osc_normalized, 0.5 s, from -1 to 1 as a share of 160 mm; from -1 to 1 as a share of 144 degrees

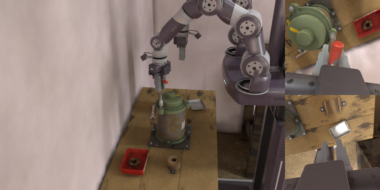R 347 -263 1073, 0 0 -100, -13 -99 0, 18. L 447 91 1066, 0 1 -100, 67 74 0, 19. Base. Camera 355 1351 1728, 12 -87 -48, -99 -11 -5

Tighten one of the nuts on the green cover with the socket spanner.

[0.000, 0.000, 0.000, 0.000, 0.000, 0.000, 0.61, 0.007, -0.005, -0.120, 0.000, 0.000, 0.000, 1.00, 0.000, 0.000, 0.000]
